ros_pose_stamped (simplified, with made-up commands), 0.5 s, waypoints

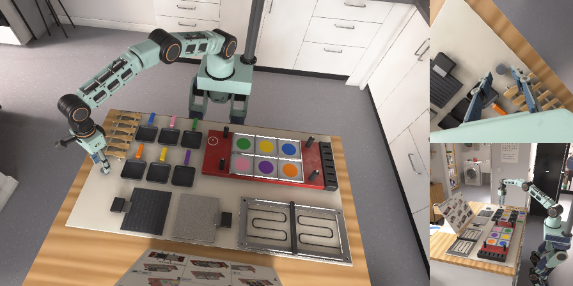R 622 -377 67, 8 -3 -100, -50 -87 -1, 52. Base. Camera 1036 79 892, -57 -5 -82, -13 99 4
pose: {position: {x: 0.6215, y: -0.3766, z: 0.0672}, orientation: {x: 0.965, y: -0.260, z: 0.040, w: 0.005}}
gripper: {position: 0.0517}
base: {forward: 0.0000, left: 0.0000, turn_left: 0.000}

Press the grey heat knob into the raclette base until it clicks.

pose: {position: {x: 0.6236, y: -0.3775, z: 0.0620}, orientation: {x: 0.966, y: -0.255, z: 0.040, w: 0.008}}
base: {forward: -0.0001, left: -0.0002, turn_left: 0.000}
